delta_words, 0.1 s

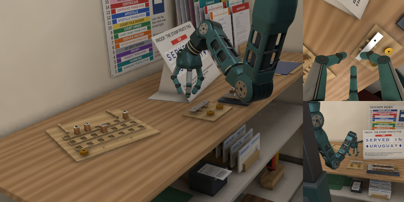R 97 432 1280, -11 99 2, 85 10 -53, 41, tips 0 -29 153, 24 14 152, -25 14 152. Base. Camera 519, -3 34 94, 100 8 0

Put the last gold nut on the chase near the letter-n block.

R left 42 down 2 near 38 ccw 6 tipright 1 open 1t500500500i500500500m500500500
